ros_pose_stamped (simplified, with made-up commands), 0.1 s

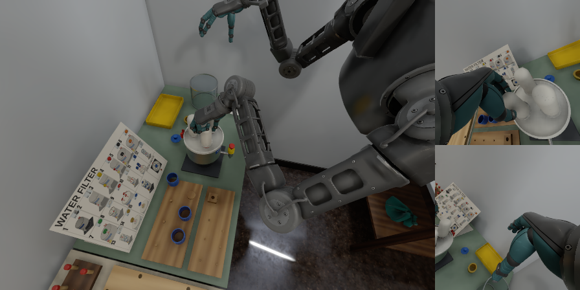R 509 -244 1254, 24 9 -97, 91 33 25, 96, tips 15 -12 123, 21 106 124, 4 106 125, -13 107 122. L 487 59 1057, 0 -1 -100, -95 -30 1, 41, tips 14 -18 124, 23 -74 125, 7 -74 125, -10 -40 66. Base. Camera 374 519 1638, 8 -56 -82, -98 -19 3
right_pose: {position: {x: 0.5088, y: -0.2440, z: 1.2538}, orientation: {x: 0.567, y: 0.814, z: 0.106, w: 0.072}}
right_gripper: {position: 0.0960}
right_thumb: {thumb_x: 0.0151, thumb_y: -0.0122, thumb_z: 0.1230}
right_index: {index_x: 0.0211, index_y: 0.1057, index_z: 0.1242}
right_middle: {middle_x: 0.0040, middle_y: 0.1063, middle_z: 0.1253}
right_ring: {ring_x: -0.0125, ring_y: 0.1067, ring_z: 0.1216}
left_pose: {position: {x: 0.4866, y: 0.0586, z: 1.0565}, orientation: {x: 0.807, y: -0.590, z: 0.001, w: 0.005}}
left_gripper: {position: 0.0406}
left_thumb: {thumb_x: 0.0144, thumb_y: -0.0181, thumb_z: 0.1245}
left_index: {index_x: 0.0234, index_y: -0.0739, index_z: 0.1252}
left_middle: {middle_x: 0.0066, middle_y: -0.0737, middle_z: 0.1250}
left_ring: {ring_x: -0.0099, ring_y: -0.0400, ring_z: 0.0657}
base: {forward: 0.0000, left: 0.0000, turn_left: 0.000}

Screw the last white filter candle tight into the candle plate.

right_pose: {position: {x: 0.5088, y: -0.2438, z: 1.2537}, orientation: {x: 0.567, y: 0.814, z: 0.106, w: 0.072}}
right_thumb: {thumb_x: 0.0149, thumb_y: -0.0120, thumb_z: 0.1231}
right_ring: {ring_x: -0.0126, ring_y: 0.1067, ring_z: 0.1216}
left_pose: {position: {x: 0.4866, y: 0.0589, z: 1.0556}, orientation: {x: 0.727, y: -0.686, z: -0.004, w: 0.004}}
left_gripper: {position: 0.0234}
left_thumb: {thumb_x: 0.0154, thumb_y: -0.0283, thumb_z: 0.1225}
left_index: {index_x: 0.0235, index_y: -0.0697, index_z: 0.1242}
left_middle: {middle_x: 0.0063, middle_y: -0.0702, middle_z: 0.1241}
left_ring: {ring_x: -0.0099, ring_y: -0.0400, ring_z: 0.0627}
base: {forward: -0.0002, left: 0.0000, turn_left: 0.000}
